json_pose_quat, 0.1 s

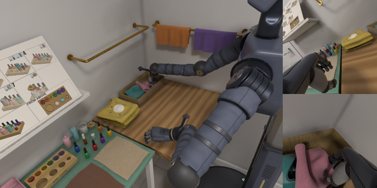R 698 -315 28, 12 12 -98, 36 -93 -7, 18, tips 15 24 125, 21 57 126, 4 58 125, -13 58 122, -28 59 109. L 425 207 78, 45 -7 -89, -88 -23 -42, 32, tips 15 -24 124, 21 -70 126, 4 -70 125, -13 -71 122, -28 -73 109. Base. Camera 95 819 858, 43 -70 -58, -88 -47 -8
{"right": {"position": [0.698, -0.315, 0.028], "rotation": [0.049, -0.980, -0.179, -0.072], "gripper": 0.018, "thumb": [0.015, 0.024, 0.125], "index": [0.021, 0.057, 0.126], "middle": [0.004, 0.058, 0.125], "ring": [-0.013, 0.058, 0.122], "little": [-0.028, 0.059, 0.109]}, "left": {"position": [0.425, 0.207, 0.078], "rotation": [0.117, -0.758, 0.609, -0.202], "gripper": 0.032, "thumb": [0.015, -0.024, 0.124], "index": [0.021, -0.070, 0.126], "middle": [0.004, -0.070, 0.125], "ring": [-0.013, -0.071, 0.122], "little": [-0.028, -0.073, 0.109]}, "base": [0.000, 0.000, 0.000]}

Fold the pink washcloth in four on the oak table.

{"right": {"position": [0.697, -0.316, 0.024], "rotation": [0.048, -0.980, -0.179, -0.070], "gripper": 0.012, "thumb": [0.015, 0.026, 0.125], "index": [0.021, 0.051, 0.126], "middle": [0.004, 0.053, 0.125], "ring": [-0.013, 0.053, 0.122], "little": [-0.028, 0.054, 0.109]}, "left": {"position": [0.426, 0.207, 0.078], "thumb": [0.015, -0.023, 0.125], "index": [0.021, -0.071, 0.126], "middle": [0.004, -0.071, 0.126], "ring": [-0.013, -0.070, 0.121]}}
